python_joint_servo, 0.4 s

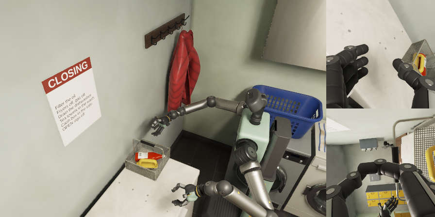R joints 77 26 -86 75 0 21 -101, 728 111 1104, 35 94 -1, -2 0 -100, 55, tips 0 -33 145, 23 -20 119, 0 40 146, -23 40 146. L joints 123 130 -95 137 -67 -11 -128, 398 540 1051, 79 10 -60, 50 -67 55, 42, tips 0 30 145, 23 -29 147, 0 -29 147, -23 -29 147. Torso joints 698. Camera 188 1278 2244, 29 -75 -59, -93 -37 1
right.servo_j([1.346, 0.454, -1.506, 1.314, 0.007, 0.364, -1.755])
right.gripper.move(0.055)
right.move_thumb(0.000, -0.033, 0.145)
right.move_index(0.023, -0.020, 0.119)
right.move_middle(0.000, 0.040, 0.146)
right.move_ring(-0.023, 0.040, 0.146)
left.servo_j([2.150, 2.276, -1.653, 2.383, -1.175, -0.197, -2.231])
left.gripper.move(0.042)
left.move_thumb(0.000, 0.030, 0.145)
left.move_index(0.023, -0.029, 0.147)
left.move_middle(0.000, -0.029, 0.147)
left.move_ring(-0.023, -0.029, 0.147)
torso.move(0.698)

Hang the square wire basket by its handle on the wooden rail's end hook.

right.servo_j([1.303, 0.297, -1.504, 1.115, 0.054, 0.458, -1.786])
right.gripper.move(0.056)
right.move_index(0.023, -0.022, 0.110)
right.move_middle(0.000, 0.041, 0.146)
right.move_ring(-0.023, 0.041, 0.146)
